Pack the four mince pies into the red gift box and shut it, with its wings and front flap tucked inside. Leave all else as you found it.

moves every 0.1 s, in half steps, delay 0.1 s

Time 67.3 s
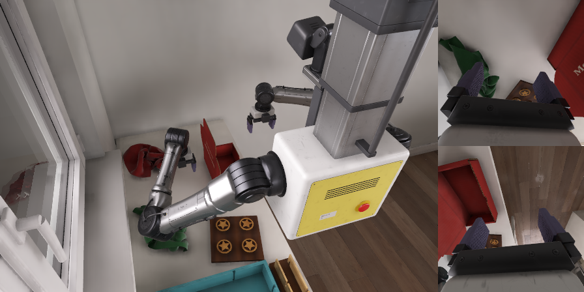C541 R544723532500600500595500530094e625684524 L458738480500600500595500530094e447722404

hold
R500498500 L500498500
R500490500e500490500 L500490500e500490500
R500478500e500478500 L500478500e500478500
R500468500e500468500 L500468500e500466500
R500460500e500460500 L500460500e500460500
R500452500e500456500 L500452500e499456503
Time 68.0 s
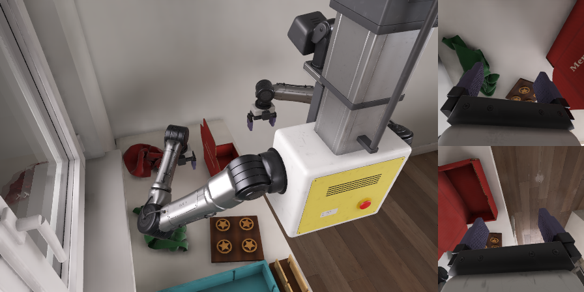C541 R544718532500600500595500530094e625679525 L458734479500600500595500530094e446718405

R500448500e498454501 L500448500e498456504
R500454500e500456500 L500454500e499458503
R500460500e500458500 L500460500e500458500
R500458500e500458500 L500458500e500458500
R501460502e500460500 L500460500e500458500
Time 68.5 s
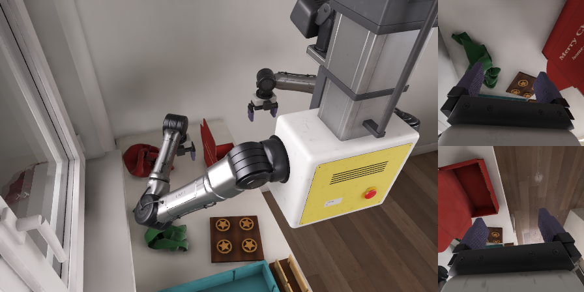C541 R544705532500600500595500530094e625667525 L458721480500600500595500530094e446706405

R498458501e500458500 L500458500e500458500
R500458500e500458500 L500458500e500458500
R500456500e500458500 L498456501e500458500
R500460500e500458500 L500460500e500458500
R500460500e500458500 L500460500e500460500
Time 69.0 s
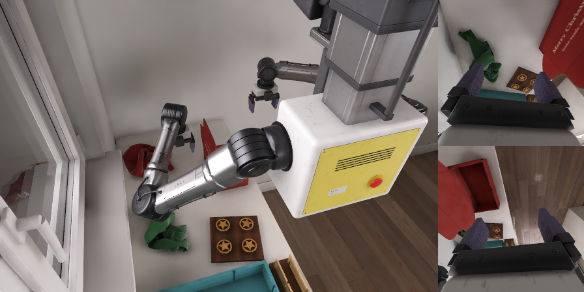C541 R544694532500600500595500530094e625656525 L458709480500600500595500530094e446695405

R500460500e500460500 L500460500e500460500
R500458500e500460500 L500460500e500460500
R500460500e500460500 L500460500e500460500
R500462500e500460500 L500462500e500460500
R500462500e500460500 L500462500e500460500
